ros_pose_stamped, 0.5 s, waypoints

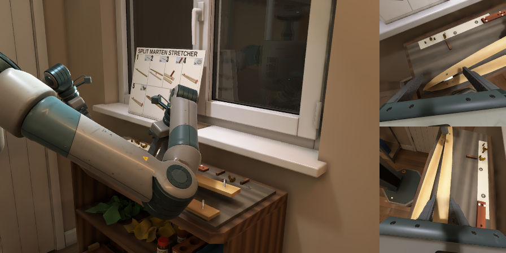R 538 -197 64, -3 50 -87, 100 7 0, 42. L 510 131 96, 45 -12 -88, -26 -97 0, 128. Base. Camera -118 -1000 453, 69 68 -25, 70 -71 1
right_pose: {position: {x: 0.5378, y: -0.1973, z: 0.0641}, orientation: {x: -0.660, y: -0.705, z: -0.176, w: 0.190}}
right_gripper: {position: 0.0422}
left_pose: {position: {x: 0.5097, y: 0.1311, z: 0.0955}, orientation: {x: 0.962, y: -0.128, z: 0.239, w: 0.031}}
left_gripper: {position: 0.1280}
base: {forward: 0.0000, left: 0.0000, turn_left: 0.000}

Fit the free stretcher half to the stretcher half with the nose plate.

right_pose: {position: {x: 0.5395, y: -0.1972, z: 0.0503}, orientation: {x: -0.660, y: -0.705, z: -0.178, w: 0.190}}
right_gripper: {position: 0.0322}
left_pose: {position: {x: 0.5107, y: 0.1314, z: 0.0945}, orientation: {x: 0.962, y: -0.128, z: 0.239, w: 0.031}}
base: {forward: 0.0002, left: 0.0000, turn_left: 0.000}
